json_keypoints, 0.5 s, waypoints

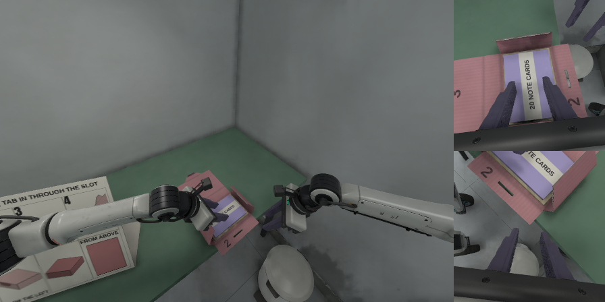R 412 -148 36, 15 34 -93, 96 -29 5, 40. L 437 27 56, 35 -45 -83, -78 -62 1, 50. Base. Head 0 40. Camera 155 0 583, 77 0 -64, 0 -100 0
{"right": {"points": [394.8, -189.1, 147.9, 383.7, -139.9, 35.0, 441.1, -157.0, 37.8]}, "left": {"points": [395.3, 80.1, 155.3, 409.6, 4.8, 56.5, 464.4, 48.4, 56.0]}, "base": [0.0, 0.0, 0.000], "head": [0.000, 0.699]}

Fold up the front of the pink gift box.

{"right": {"points": [312.3, -119.6, 125.5, 332.1, -62.2, 17.8, 372.5, -106.5, 18.3]}, "left": {"points": [397.0, 78.1, 123.9, 412.1, 2.4, 25.6, 466.9, 46.0, 25.4]}, "base": [0.1, 0.0, 0.000]}
